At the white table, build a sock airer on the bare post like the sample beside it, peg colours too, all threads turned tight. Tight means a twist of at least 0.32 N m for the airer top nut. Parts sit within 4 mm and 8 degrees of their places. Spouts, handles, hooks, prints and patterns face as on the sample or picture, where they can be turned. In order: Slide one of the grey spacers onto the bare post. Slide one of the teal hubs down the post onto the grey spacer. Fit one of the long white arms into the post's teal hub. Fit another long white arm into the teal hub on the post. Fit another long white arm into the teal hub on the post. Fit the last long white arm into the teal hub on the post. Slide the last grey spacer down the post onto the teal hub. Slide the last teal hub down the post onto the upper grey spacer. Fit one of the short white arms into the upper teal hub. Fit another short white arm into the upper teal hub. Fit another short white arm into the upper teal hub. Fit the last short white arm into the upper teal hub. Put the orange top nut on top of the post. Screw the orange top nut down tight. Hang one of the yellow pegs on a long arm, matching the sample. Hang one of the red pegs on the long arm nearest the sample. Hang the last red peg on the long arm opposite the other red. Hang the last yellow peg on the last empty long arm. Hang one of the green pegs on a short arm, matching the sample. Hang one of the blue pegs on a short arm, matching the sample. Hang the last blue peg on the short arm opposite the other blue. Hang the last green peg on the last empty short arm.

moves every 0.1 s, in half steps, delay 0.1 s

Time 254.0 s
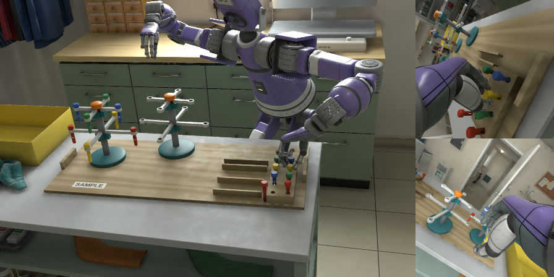C528 R429657721494593463485462409046t515516624i524577625m506577625r490540566e451665819 L549711582479594473579500439017t515469625i524436625m506437625r490460566e622661633

Lt500498499i500501500m501500500
Lt501493498i500503499m500501499
Lt501489498i499505499m500502499r500500497
Lt501492498i499504499
Lt501492498i499505499m500504499r500500497
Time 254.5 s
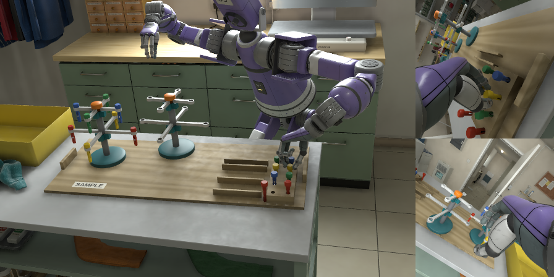C528 R429657721494593463485462409046t515516624i524577625m506577625r490540566e451665819 L549711582479594473579500439015t515467624i524436626m506438625r490460565e622661633

L500496500m500504498r500500497
L500478500r500500497
L499456502
L496440505t501491497r500500497
L492436511i499506498
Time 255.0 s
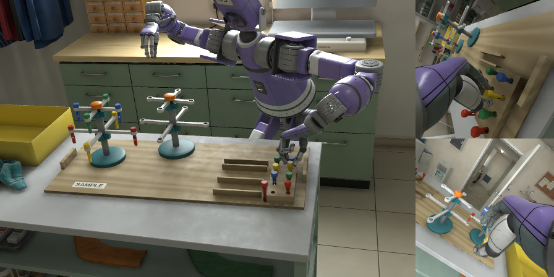C528 R429657721494593463485462409046t515516624i524577625m506577625r490540566e451665819 L549707582479594473579500439014t515466624i524436626m507438625r490460560e622661633

L479434529r500499497
Re501500498 L463436550500498500500m499504498e500504500
L450442567
L442446579500498500500r500499499
L436452582502498501500t501490497i499506498m500504499
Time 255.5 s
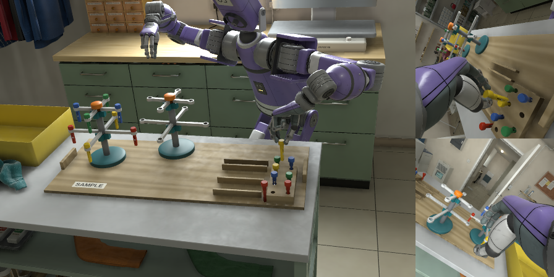C528 R429657721494593463485462409046t515516624i524577625m506577625r490540566e451665819 L542690591480594472580500440014t515466624i524437625m506438624r490459557e622661634

L434458585502498501500t501489497r500499499
L435462584503498500500i499507498r500499499
L434462585502496501500
L434466583
L431468586502498501500e457468471
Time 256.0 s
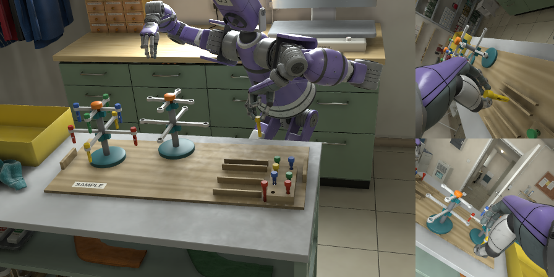C528 R429657721494593463485462409046t515516624i524577625m506577625r490540566e451665819 L525679613481594472581499442013t515466624i524437625m506439625r490457556e618658629

Re500500500 L431472583503498500500e448460466
L429476582500498500500e438450466
L425480581500496500500
L424480583
L421486583502498501500
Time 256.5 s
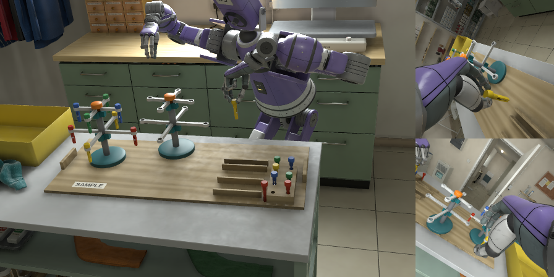C528 R429657721494593463485462409046t515516624i524577625m506577625r490540566e451664819 L506672634482594471583499444013t515466624i524436625m506438625r490457556e603647620

L419488582502498501500e400440480
L418490581502498501500e393438490
L418494576502496501500e386452495
L417498575e378466499
L416500577502498501500
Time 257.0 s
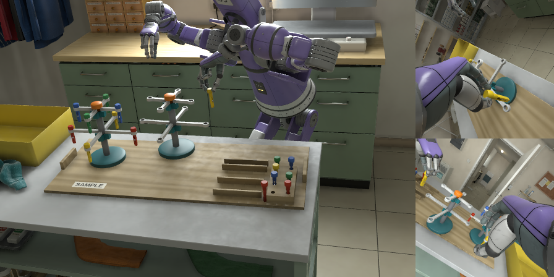C528 R429657721494593463485462409046t515516624i524577625m506577625r490540566e451665819 L485669655483594471584499446013t515466624i524436625m506438625r490457556e576632615

L416504577
L417512575500498500500
L421520569500496500500e395476537
L433528557e413486537
L454532538
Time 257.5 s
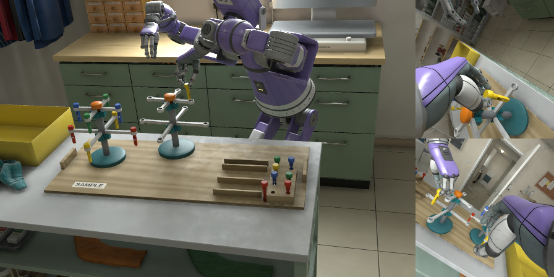C528 R429657721494593463485462409046t515516624i524577625m506577625r490540566e451664819 L464671674484594471586499448013t515466624i524436625m506438625r490457556e544625621

L474534521
L490522507500500503500
L497508500
hold
hold
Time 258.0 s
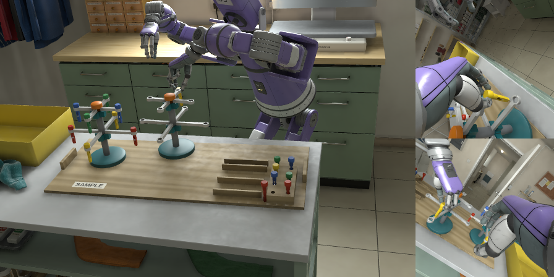C528 R429657721494593463485462409046t515516624i524577625m506577625r490540566e451665819 L457677680483594471586500449013t515466624i524436625m506438625r490457556e535626625

L510502503500500503500
L521504508502500504500
L526506509502500507500
L523506510
L511510506500500503500
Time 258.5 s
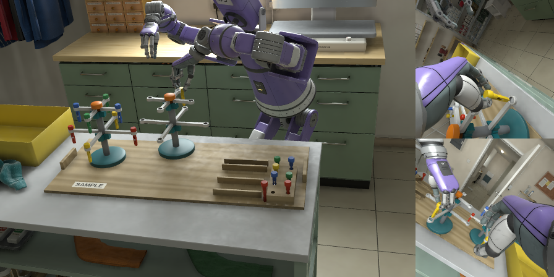C528 R429657721494593463485462409046t515516624i524577625m506577625r490540566e451665819 L460678681480594472586503449013t515466624i524436625m506438625r490457556e537626623

L498510499
L491512496
L491512496
L496512499
L500510500t502491498m500505498
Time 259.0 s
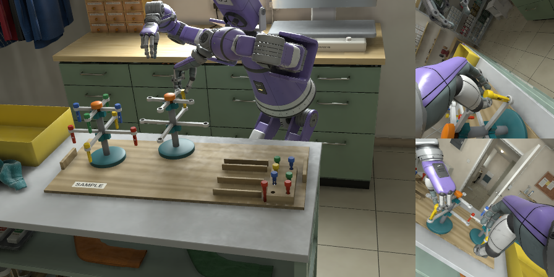C528 R429657721494593463485462409046t515516624i524577625m506577625r490540566e451665819 L460681681479594472586504449013t515466624i524436625m506438625r490457556e537628623

L502506501
hold
hold
L500514500500492500500e494496505
L499528502500484500500t501489497m500504498
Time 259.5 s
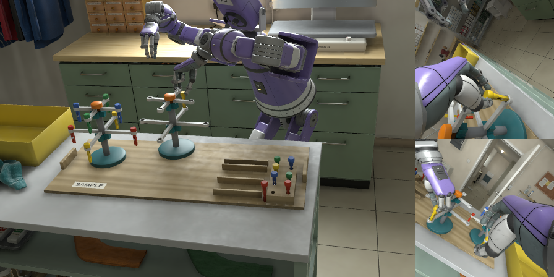C528 R429657721494593463485462409046t515516624i524577625m506577625r490540566e451665819 L460682681479594472586504449014t515467625i524437625m506439625r490457556e536629623

L499540502500476500500
L499544502500472500500
L499544502500474500500
L499538502499476502500
L496522502499484502500
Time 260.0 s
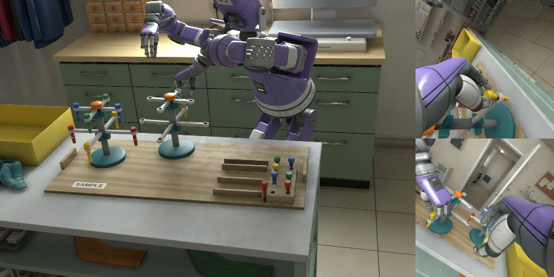C528 R429657721494593463485462409046t515516624i524577625m506577625r490540566e451665819 L460692682485594469594504467014t515466625i524437625m506439625r490457556e529631625

L493512502
L494504501500498500500
hold
hold
R492502517 L500498500
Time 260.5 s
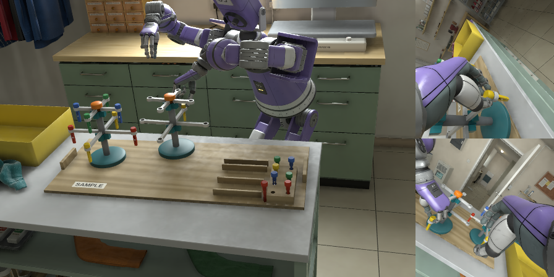C528 R429657721494593463485462409046t515516624i524577625m506577625r490540566e451665819 L459695682487594468596505474014t515466625i524437625m506439625r490457556e526632627

R483502532 L500496500t501492498i499505499m500503499
R480498540 Lt500497500i500502500m500501500
R484496535 L500496500t500501500i500499500m500499500
R489496522 L500498500t500501500i500499500m500499500
Lt500502500i500498500m500498500
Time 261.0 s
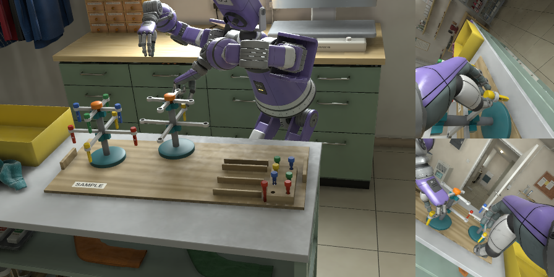C528 R426657728494593463485462409046t515516624i524577625m506577625r490540566e454667821 L459695682487594468596505474015t515468625i524436626m506438625r490457556e526632627

L500498500t500502500i500497500m500497500
L500490500t500506500i500495500m500495500r500501502
L497474500r500501505
L492458504t500504499i500499499r500503506e508470509
L477438508500502500500r500502506e506462515
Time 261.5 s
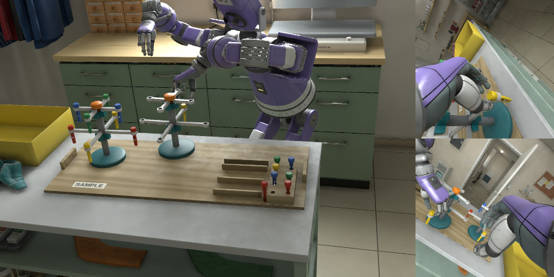C528 R425656729494593463485462409046t515516624i524577625m506577625r490540566e454667821 L459692682487594468596505474026t515473625i524431626m506433625r490458558e526631627

L462424511502506501500i500501500r500501505e501464518
L455420504500508503500r500500504
L460424490500508503500
R500502500 L477436470500508503500
L493446452502508504500r500500501
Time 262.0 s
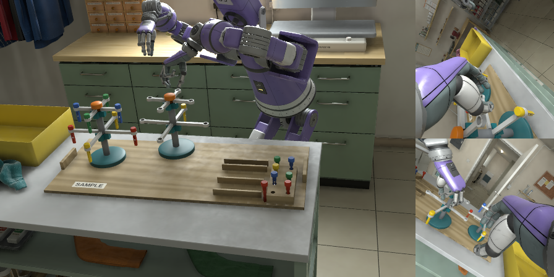C528 R425656729494593463485462409046t515516624i524577625m506577625r490540566e455667821 L450674683484594468595506469027t515474624i524432625m506433625r490460565e528623631

L515462429502508504500
L532474409500508503500e581520451
L546486397502508501500e597528447
L555494396502508501500e600536452
L558502399502506501500e601542458
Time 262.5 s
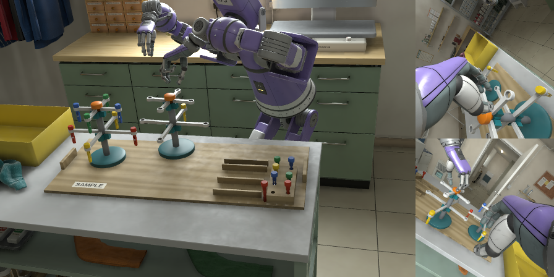C528 R425657729494593463485462409046t515516624i524577625m506577625r490540566e455667821 L455664664480594471592509462027t515474624i524432625m506433625r490460566e545626621

L560510400499506502500e599548467
L561514398499504502500e598550476
L560518403500504500500e594546485
L562520404500504500500e590546492
L562526404500506500500e583546499
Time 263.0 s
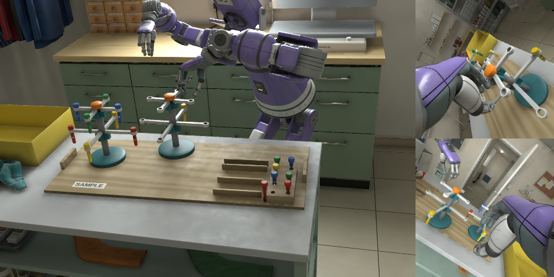C528 R425656729494593463485462409046t515516624i524577625m506577625r490540566e455667821 L470667638476593473590511458027t515474624i524432625m506433625r490460566e571638613

L563530402e581542505
L563532405500504500500
L564534408500504500500
L564536408500506500500
L565538406
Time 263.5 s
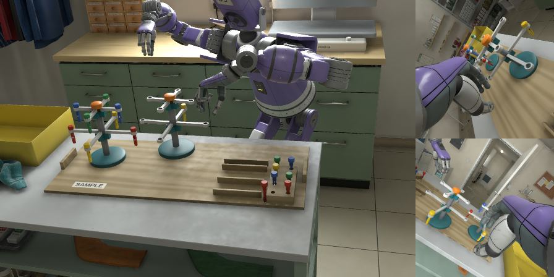C528 R425656729494593463485462409046t515516624i524577625m506577625r490540566e455667821 L487674614475593474588511454027t515474624i524432625m506433625r490460566e590649614

L562540409499504502500
L561544411499504502500
L562546409500504500500
L564546411500504500500e518510506
L562546414500506500500e509506504
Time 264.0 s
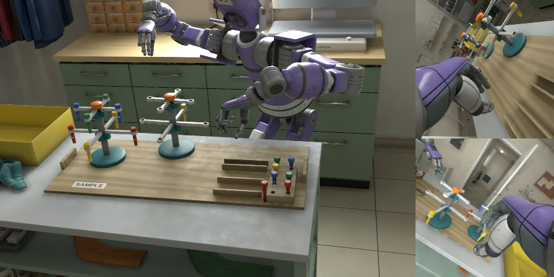C528 R425656729494593463485462409046t515516624i524577625m506577625r490540566e455667821 L504685590473593476586513451027t515474624i524432625m506433625r490460566e601657618

L562550414e502508501
L562554414500504500500
L556552422499504502500
L551552428499504502500
L539544447
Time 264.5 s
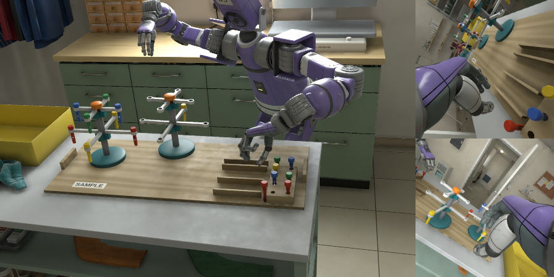C528 R425656729494593463485462409046t515516624i524577625m506577625r490540566e455667821 L520698569471593478584514447027t515474624i524432625m506433625r490460566e600659618

L526534465
L513518482
L502508494
hold
hold
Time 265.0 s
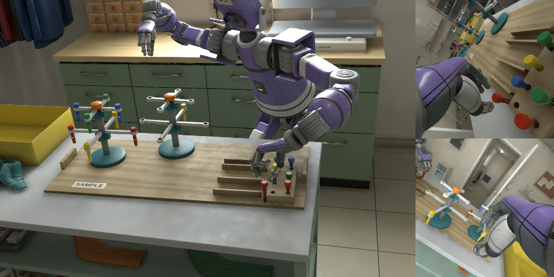C528 R425656729494593463485462409046t515516624i524577625m506577625r490540566e455667821 L526705560470593478583514446027t515474624i524432625m506433625r490460566e597662616

L503508502501502498500
L506518502
L504526501
L503524500
L500518500
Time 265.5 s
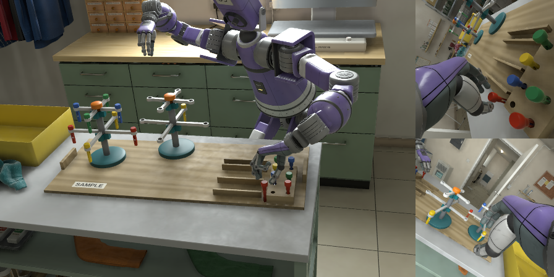C528 R425656729494593463485462409046t515516624i524577625m506577625r490540566e455667821 L526709561470593479583514445027t515474624i524432625m506433625r490460566e597662616

L500510500t500498500i500503500m500502500
Lt500496500i500505500m500504500
L500502500i500506500m500504500
Lt500496500i500506500m500504500
Lt500497500i499506500m500504500
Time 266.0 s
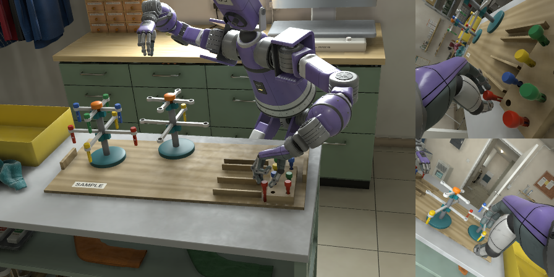C528 R425656729494593463485462409046t515516624i524577625m506577625r490540566e455667821 L526711561470593479583514446020t515471624i524436626m506436625r490460566e597663616

Lt500497500i499506500m500504500
Lt500501500i500501500m500499500
Lt501496499i500502499m500501499r500500499
Lt501491497i499504498m500503498r500500497
Lt501492498i499504499m500503499
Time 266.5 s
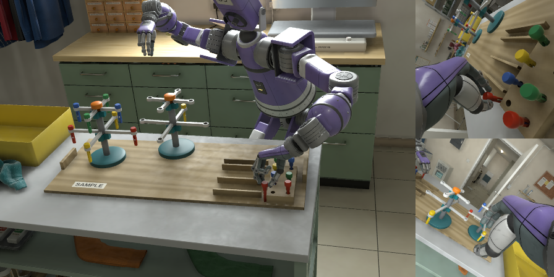C528 R425656729494593463485462409046t515516624i524577625m506577625r490540566e455667821 L526711561470593479583514445016t515470624i524440626m506438625r490460566e597663616

Lm500503499r500500497
L500496500r500500497
L500478500i499505498
L500456500r500500497
L499448502
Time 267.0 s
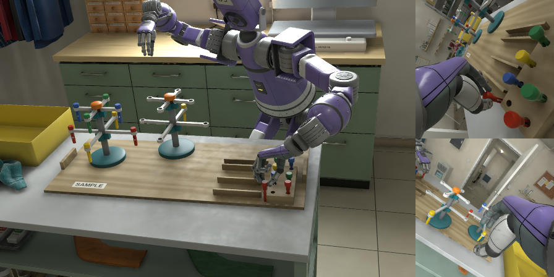C528 R425656729494593463485462409046t515516624i524577625m506577625r490540566e455667821 L526710561470593479583514445014t515469624i524441626m506439625r490460561e597663616

L491452506500498500500r500499497e503478500
L473456520500492500500
L453458533500488500500
L434456548500482500500i499504499r500499499
L421456556502478501500
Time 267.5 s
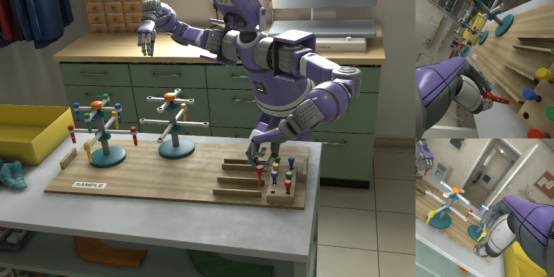C528 R425656729494593463485462409046t515516624i524577625m506577625r490540566e454667821 L521698564472593477585514450014t515469624i524441625m506439625r490459558e599659617

L413456563502478501500
L411460563502478501500r500499499
L409462565500476500500
L408464566500474500500e462476487
L408464566502474501500e455470487
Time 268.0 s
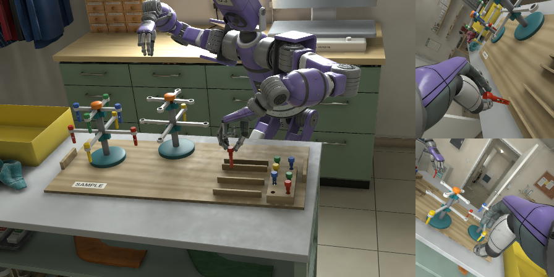C528 R425656729494593463485462409046t515516624i524577625m506577625r490540566e454667821 L499687579477593472594513468014t515469624i524441626m506439625r490457557e596656616

L409468565502474501500e444466485
L411470566502474501500e434468485
L411470566502474501500e424464488
L408470566500474500500t500492498m500503499e413458493
L408472566500474500500t500491498m500504499
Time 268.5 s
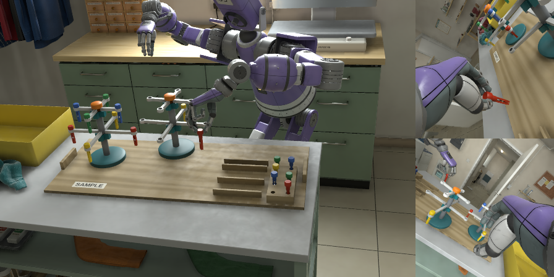C528 R425657729494593463485462409046t515516624i524577625m506577625r490540566e455667821 L476678596484593468599514490014t515469624i524441626m506439625r490457556e580647612

L409474569500474500500i499505498
L409474569502472501500
L411478569502474501500e392460524
L410480570499474502500t501491497e385458537
L412482572499474502500t502490497i499506498m500505498e383466547
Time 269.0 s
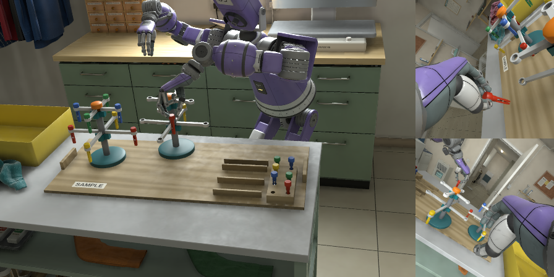C528 R425656729494593463485462409046t515516624i524577625m506577625r490540566e455667821 L452672613492593465598513514014t514469624i524441625m506439625r490457556e553637614

L412484574500474500500e384470558
L414488578500474500500
L420496580500476500500r500500499
L427504588500478500500
L436514592499482502500e411498583
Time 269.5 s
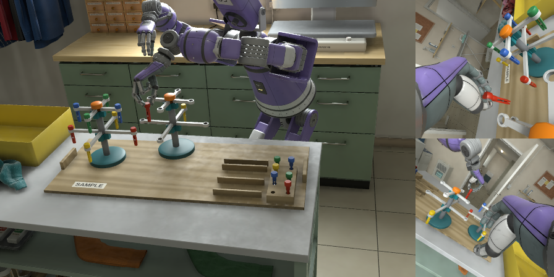C528 R425656729494593463485462409046t515516624i524577625m506577625r490540566e455667821 L430668633500593464592513536013t515468624i524441625m507439625r490457556e523630630

L452528591499486502500
L467540585499488502500e441530556
L485544561500492500500e457544531
L494542538500494500500e473546513
L501524516e490528500
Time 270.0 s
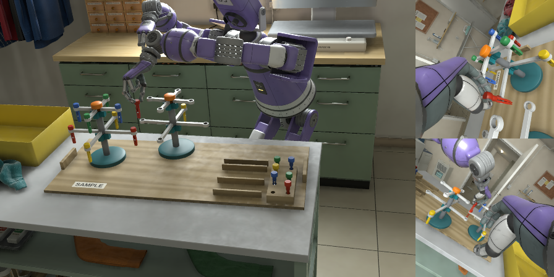C528 R425657729494593463485462409046t515516624i524577625m506577625r490540566e455667821 L419676654505593464587514548013t515468624i524441625m507439625r490457555e505635646

L501510506
hold
R500500500
hold
hold
L504498515498500499500
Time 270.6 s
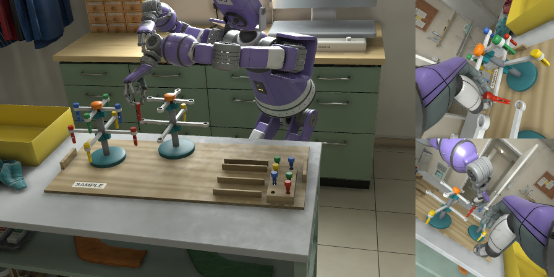C528 R425656729494593463485462409046t515516624i524577625m506577625r490540566e455667821 L419679656505593464586514549013t515468624i524441625m507439625r490457555e503638646

L506498529
L507500538497500498500
L508504533497500498500
L504506518
L500508500i499505499m499505498
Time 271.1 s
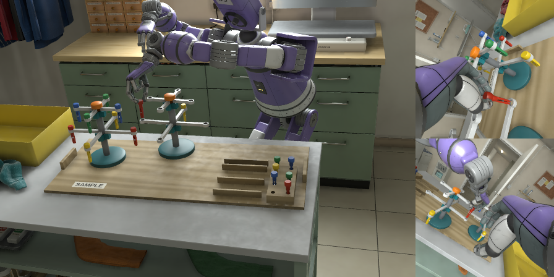C528 R425656729494593463485462409046t515516624i524577625m506577625r490540566e455667821 L420679663506592462586514548013t515468624i524441625m507439625r490457555e501638649

L497512490
L497512490
L499512494
L500512500
hold
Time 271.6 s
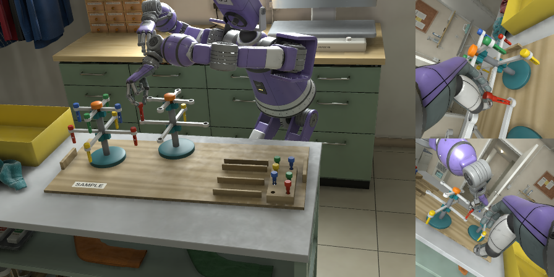C528 R425656729494593463485462409046t515516624i524577625m506577625r490540566e455667821 L420682661507592462586514548013t515468624i524441626m506439625r490457555e501639649

hold
hold
L499490492
L496478485502500501500
L495480474503500502500
L494490468503500502500
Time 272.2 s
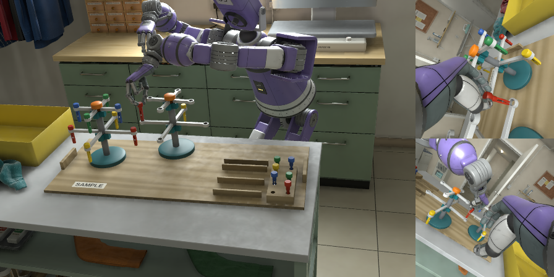C528 R425656729494593463485462409046t515516624i524577625m506577625r490540566e455667821 L420680660506592463586514548013t515468624i524441626m506439625r490457555e502639648

L497498478
hold
L500500500
Lt500491498
hold
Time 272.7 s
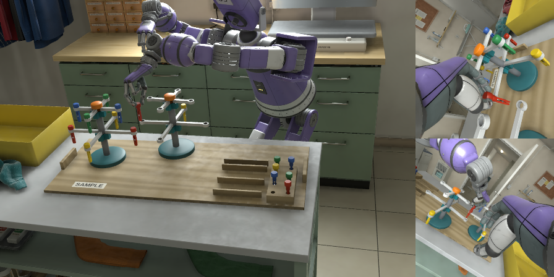C528 R425656729494593463485462409046t515516624i524577625m506577625r490540566e455667821 L419679656505593464586514549013t515468624i524441626m506439625r490457555e503639646

hold
L501502516498500499500
L502504534497500498500
L502506544495500496500e486490529
L503506540494500495500
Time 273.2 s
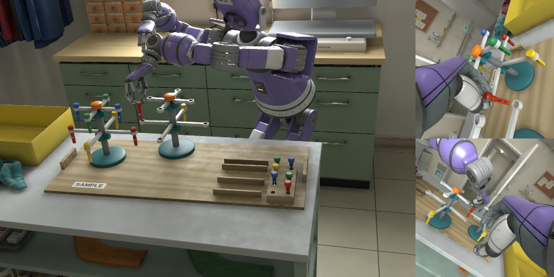C528 R425656729494593463485462409046t515516624i524577625m506577625r490540566e455667821 L419679660506593463586514548013t514468624i524441626m506439625r490457555e502639648

L501508518
L499510502
L497512490
L498512489
L499512494
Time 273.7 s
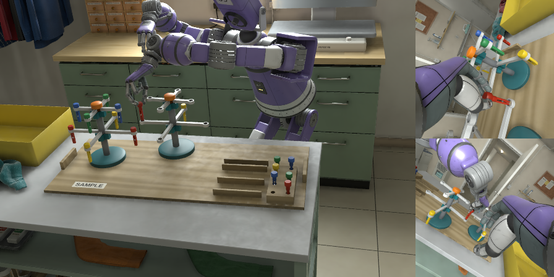C528 R425656729494593463485462409046t515516624i524577625m506577625r490540566e455667821 L419682663508591460587513548013t514468624i524441626m506439625r490457555e500639651

L500512500
hold
hold
hold
L500520500500498500500e498520496
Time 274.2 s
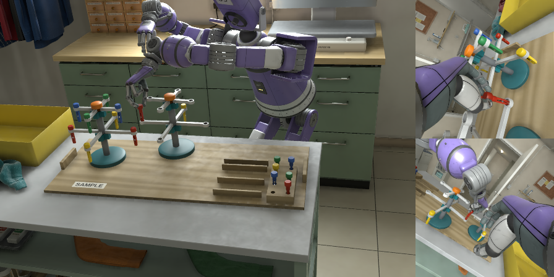C528 R425656729494593463485462409046t515516624i524577625m506577625r490540566e455667821 L419684662508592460587513548013t514468624i524441626m506439625r490457555e500640651

L500542500500496500500e494538495
L500554500501494498500e488546499
L498550499500494500500e489536504
L498540499500496500500e493530502
L498526496e494522501
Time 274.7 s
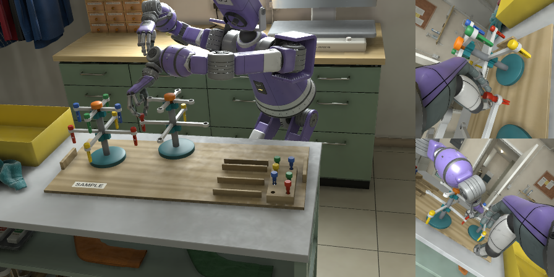C528 R425657729494593463485462409046t515516624i524577625m506577625r490540566e455667821 L419694662510592461585513552013t514468624i524441626m506439625r490457555e498648650

L498512496500498500500e497514500
hold
hold
hold
L501500498t501493498i500504499m500504499
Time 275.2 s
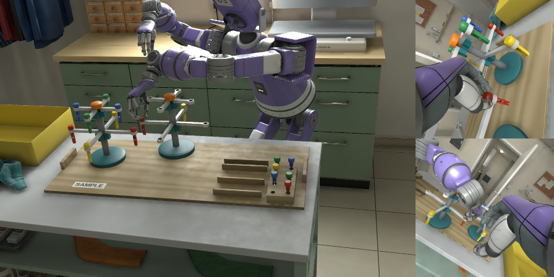C528 R425656729494593463485462409046t515516624i524577625m506577625r490540566e454667821 L419696662510592461584513552013t514468624i524441626m506439625r490457555e498651651

L500498500t500497500i500501500m500501500
L500498500t500501500i500499500m500499500
L500498500t500501500i499499500
L500496500t500502500i500498500m500498500
L500490500t500502500i500497500m500497500
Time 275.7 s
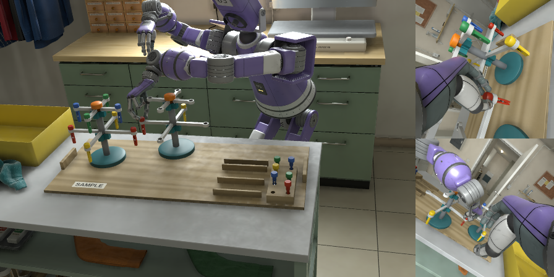C528 R425656729494593463485462409046t515516624i524577625m506577625r490540566e454667821 L419696662510592461584513552017t514470624i524440626m506438625r490457555e498651651

L500470500t500505500i500493500m500495500r500501502
L501446498502500501500t501504500i500493500r500501505
L502418497t501502500r500501505
L508402493504500501500i500498499r500501505e514446498
L517394488504500501500r500501505e522432494
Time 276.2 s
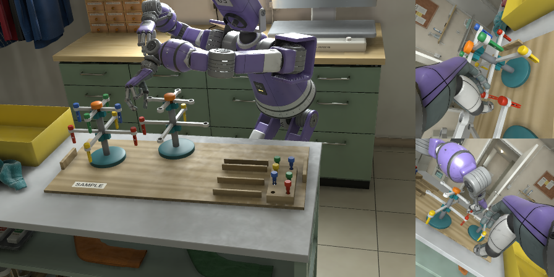C528 R425656729494593463485462409046t515516624i524577625m506577625r490540566e454667821 L419683661510592462584513553027t515474624i524432626m506433625r490458560e499646651

L524396481506500502500m501499500r500501505e532426487
L534416471507500500500e533456472
L543438462507500500500e539476457
L557466450509500502500
L570488440508500503500
